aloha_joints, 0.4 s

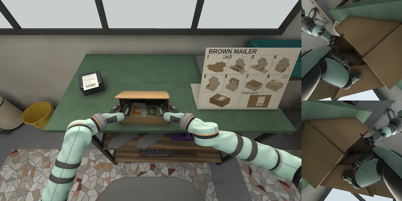R joints 26 48 -52 126 0 -36 -23, 448 -71 952, 98 8 -21, -10 99 -10, 0, tips 16 33 103, 17 41 105, 4 42 101. L joints -2 15 -10 126 62 -53 -104, 447 127 952, 98 -7 -20, 9 99 9, 0, tips 16 -33 102, 17 -42 104, 4 -41 102. Torso joints 286. Base. Head 0 47. Camera 114 0 1408, 62 0 -79, 0 -100 0
[-0.035, 0.253, -0.180, 2.205, 1.085, -0.920, -1.815, 0.00, 0.016, -0.033, 0.102, 0.017, -0.042, 0.104, 0.004, -0.041, 0.102, 0.447, 0.832, -0.904, 2.207, 0.002, -0.628, -0.396, 0.00, 0.016, 0.033, 0.103, 0.017, 0.041, 0.105, 0.004, 0.042, 0.101, 0.286, 0.000, 0.000, 0.000, 0.002, 0.822]

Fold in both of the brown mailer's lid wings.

[-0.115, 0.227, -0.241, 2.158, 0.959, -0.644, -1.777, 0.00, 0.019, -0.064, 0.083, 0.015, -0.014, 0.085, 0.004, -0.038, 0.100, 0.227, 0.641, -0.780, 2.138, -0.230, -0.557, -0.316, 0.00, 0.019, 0.066, 0.082, 0.015, 0.011, 0.084, 0.004, 0.041, 0.100, 0.286, 0.000, 0.000, 0.000, 0.000, 0.821]
